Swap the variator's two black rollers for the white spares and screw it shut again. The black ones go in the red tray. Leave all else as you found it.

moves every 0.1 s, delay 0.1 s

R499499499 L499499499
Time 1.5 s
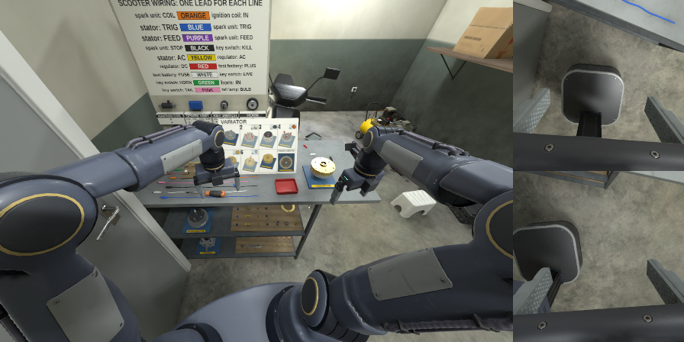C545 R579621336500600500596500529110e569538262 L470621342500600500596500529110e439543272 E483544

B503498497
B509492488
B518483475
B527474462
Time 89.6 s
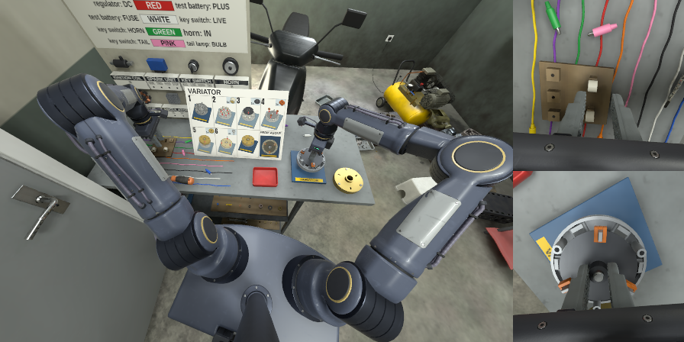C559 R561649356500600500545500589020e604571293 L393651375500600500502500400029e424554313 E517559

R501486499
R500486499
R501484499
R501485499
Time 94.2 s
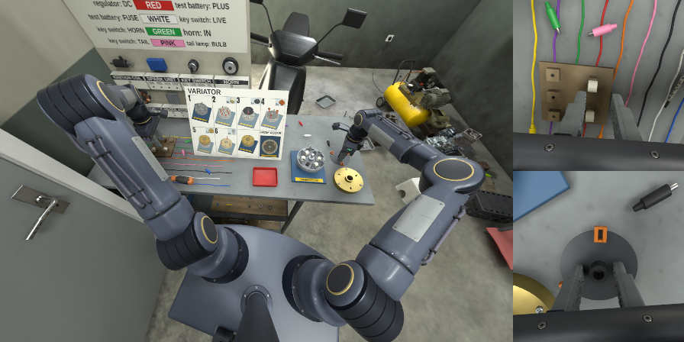C559 R603669370500600500545500589034e614590294 L393650375500600500502500400029e424554313 E517559

R489464495500500500500
R476461492e493479496
R464462489500501500494e492478495
R455463486e489476496
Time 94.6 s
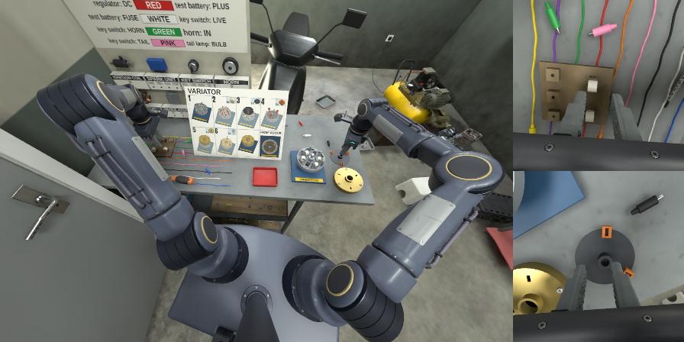C559 R598655368500600500545500589028e612581292 L393650375500600500502500400029e423554313 E517559

R452466485500501500494e487477497
R449471484499501500500
R448475484
R453480485500501501500
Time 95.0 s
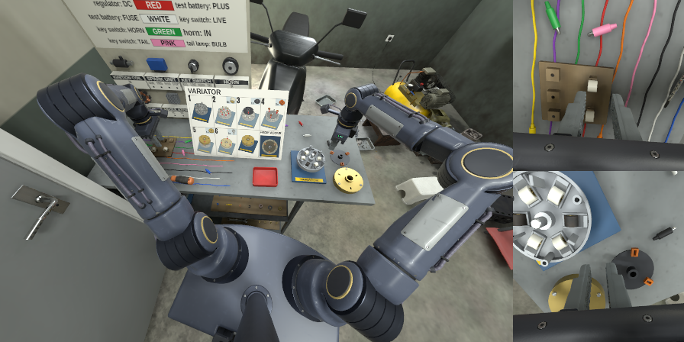C559 R578641363500600500546499589017e607571290 L393650375500600500502500400029e424554313 E517559

R458483487500501501500
R471488490
R481492493500501500500
R492496496
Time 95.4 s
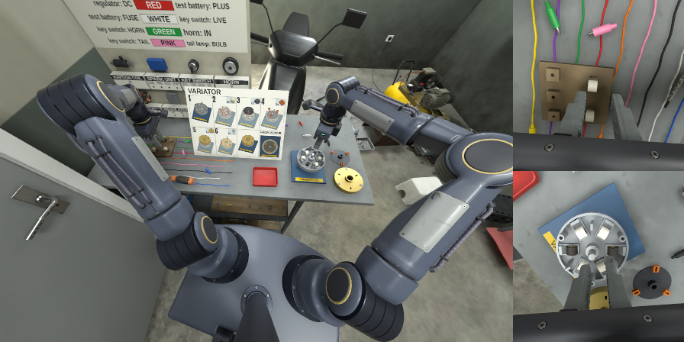C559 R562634358500600500547500588017e601565291 L394650376500600500502500400029e424554313 E517559

hold
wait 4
R501500499
hold
hold
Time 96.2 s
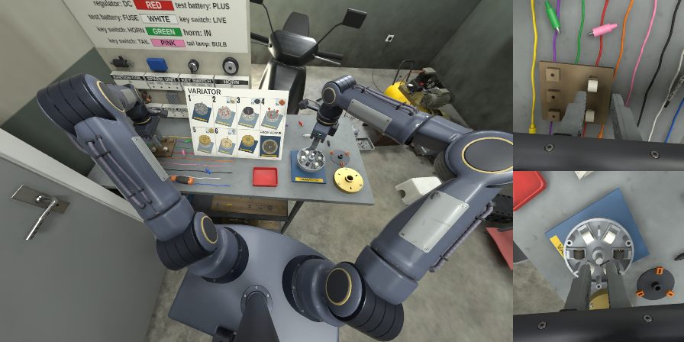C559 R559633357500600500548500588017e600565291 L394650375500600500502500400029e424554313 E517559

hold
R501501499500507500500
R502503500500517500500e500502502
R504506501500529500500
R506509501500539500500
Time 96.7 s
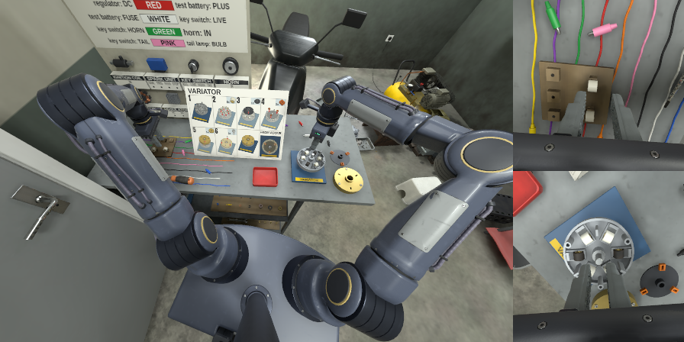C559 R559634357500600500557500582017e600565291 L394650376501600500502500400029e424554313 E517559

R506510502500547500500
R507511502500552500500e496498501
R507512503501555500500
R507512503501554500500
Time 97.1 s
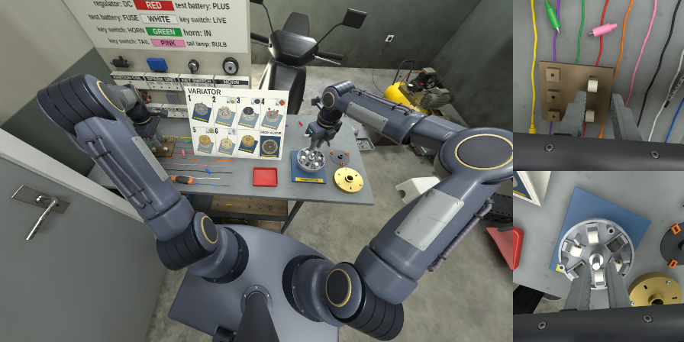C559 R561638358500600500595500531017e599563291 L394650376500600500502500400029e424554313 E517559

R506510502500549501500
R506509502500543501500
R505506501501531500500e498500502
R503504500501521500500
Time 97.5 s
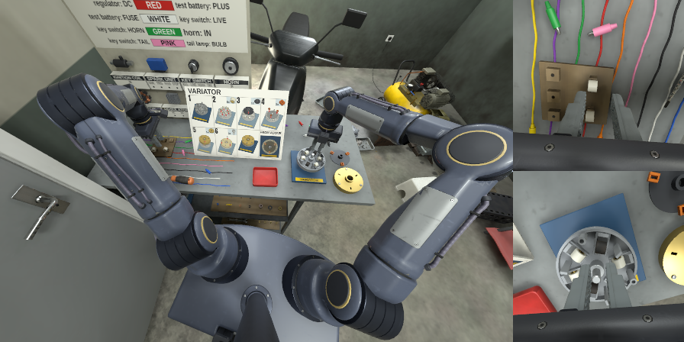C559 R564643360500600500592500461017e596562292 L394650375500600500502500400029e424554313 E517559

R501502499500510500500
hold
hold
R501499499
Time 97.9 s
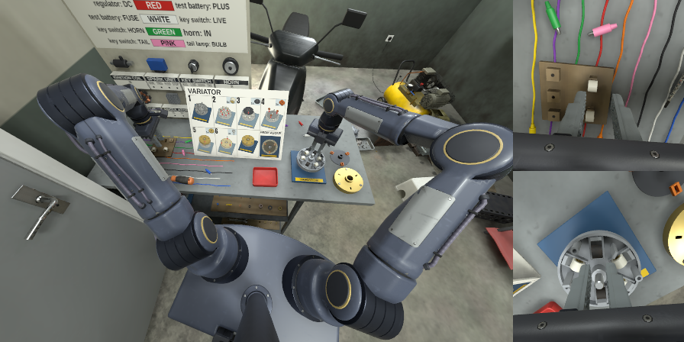C559 R564644360500600500583500444017e595562292 L394651375500600500502500400029e424554313 E517559

hold
R501501499
R500503499
R500504499
R500505498
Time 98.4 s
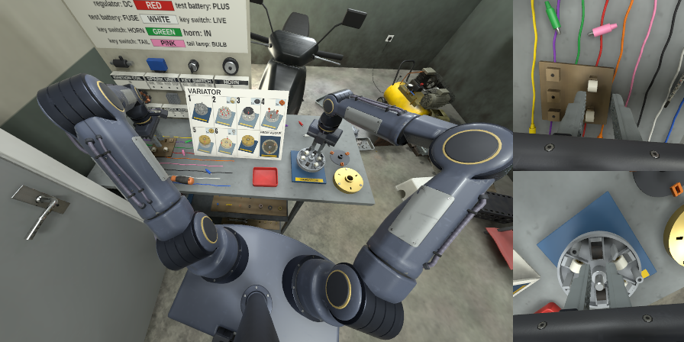C559 R564645360500600500583500444017e596562292 L394651375501600500502500400029e424554313 E517559

R501505498
R501505499
R500505499
R500505499
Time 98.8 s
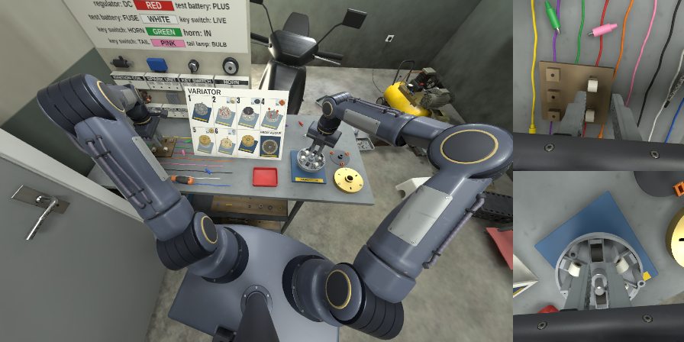C559 R564647360500600500583500444017e596563293 L394651375500600500502500400029e424554313 E517559

R501505499
R501505499
R501505498
R501505498
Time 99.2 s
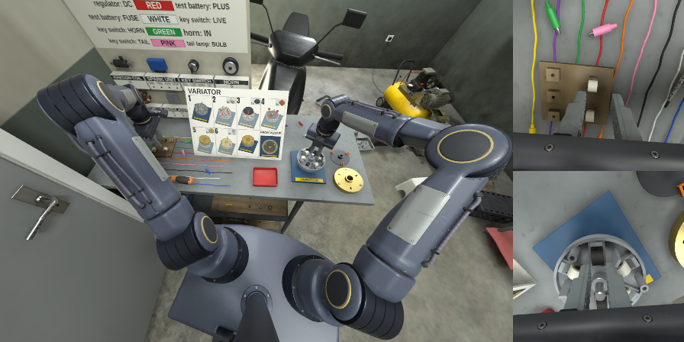C559 R564650360500600500583500444017e596564294 L394651375500600500502500400029e424554313 E517559

R501505499
R501505499
hold
hold
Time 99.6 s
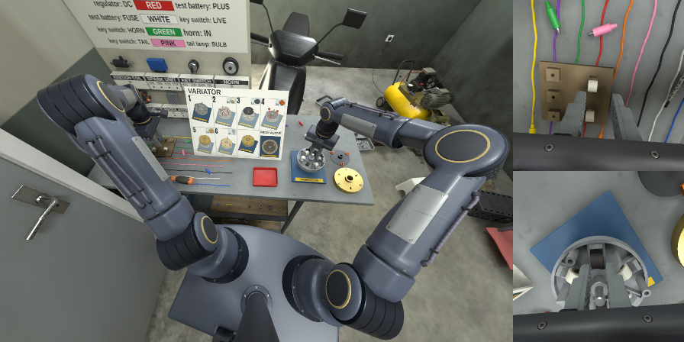C559 R564652360500600500583500444017e596565294 L394651375500600500502500400029e424554313 E517559

hold
R500499499500500500497
hold
hold
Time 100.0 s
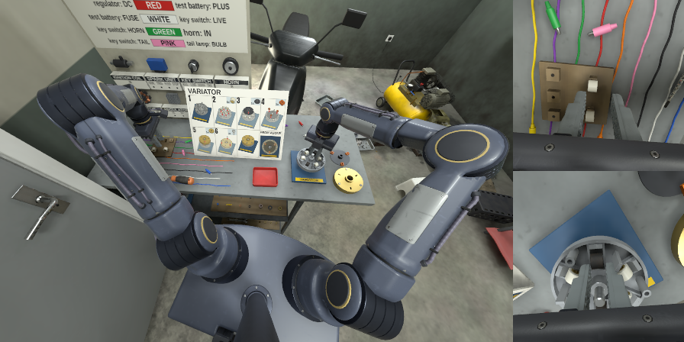C559 R564652360500600500583500444017e596565294 L394651375500600500502500400029e424554313 E517559

R501500499500500500497
hold
R501500499500500500497
R501500499501500500497
R501500498501500500497
R501500498500500500497
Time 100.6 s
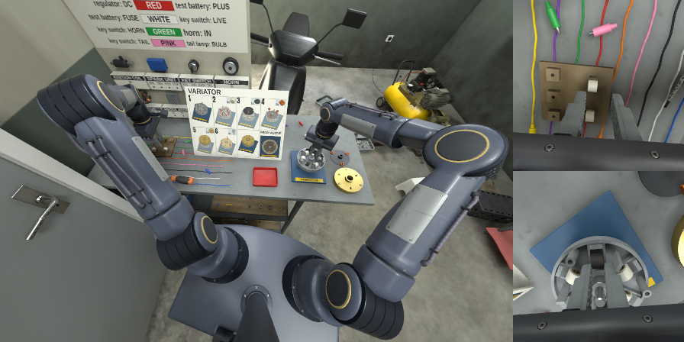C559 R564652360500600500583500444013e596565294 L394651376500600500502500400029e424554313 E517559

hold
R501500499500500500497
R501495499
R501487499
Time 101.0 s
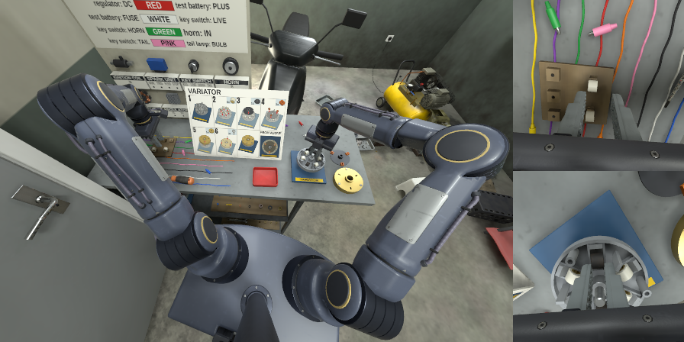C559 R564652360500600500583500445013e596565294 L394651375501600500502500400029e424554313 E517559

R500477498
R500471498
R495470497
R489474494e496493495
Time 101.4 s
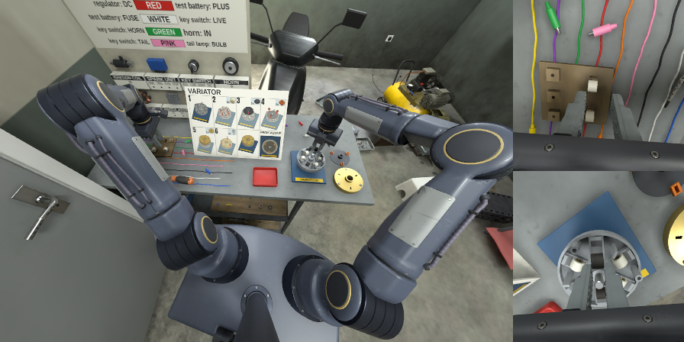C559 R564643360500600500583500444013e595561292 L394650375500600500502500400029e424554313 E517559

R477483489
R465494483
R453503478
R448509475
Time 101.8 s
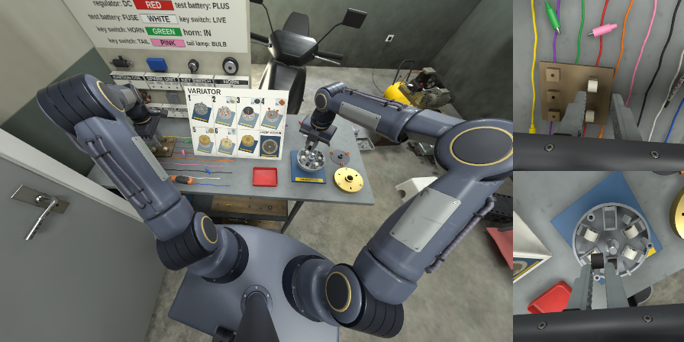C559 R553637355500600500583500444013e592557290 L394650375500600500502500400029e424554313 E517559

R444513473
R446517474e478501513
R450520476
R455520479
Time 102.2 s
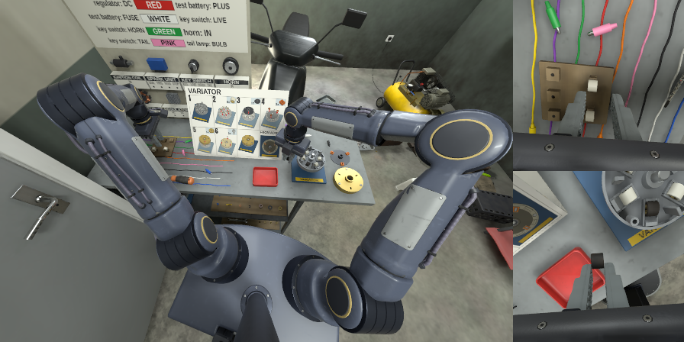C559 R530644345501600500583500444013e583555293 L394650376500600500502500400029e424554313 E517559

R465517483
R475512487
R486506492
hold
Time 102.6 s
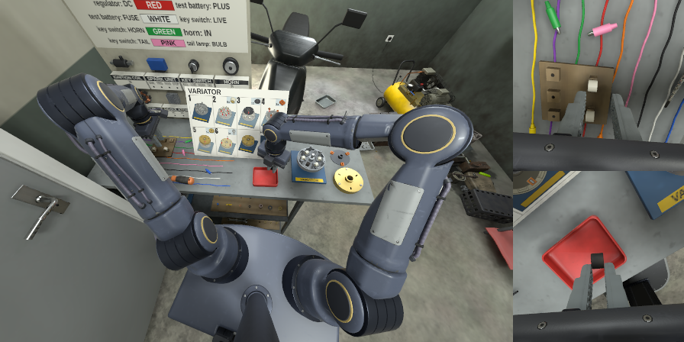C559 R518650339501600500583500444013e574557297 L394651376500600500502500400029e424554313 E517559

hold
hold
hold
R500507499
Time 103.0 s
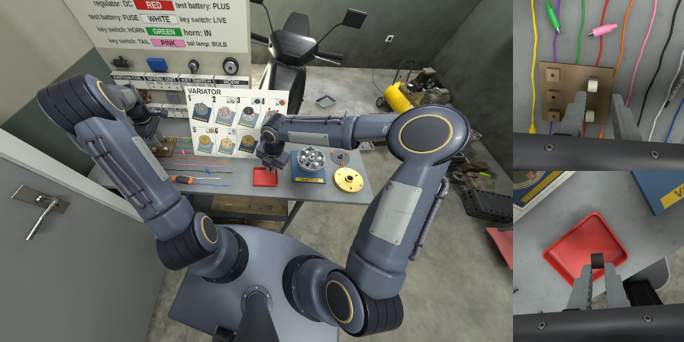C559 R516650339500600500583500444013e573557298 L394650376500600500502500400029e424554313 E517559

R500515499
R501522498
R501525498
R501523498e499513511
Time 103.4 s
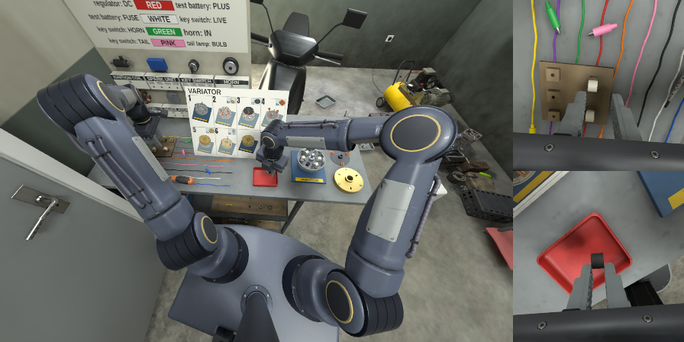C559 R516657338500600500583500444013e573559300 L394650376500600500502500400029e424554313 E517559

R500518499e500511509
R501514499
R501512499500500500513
R501507498
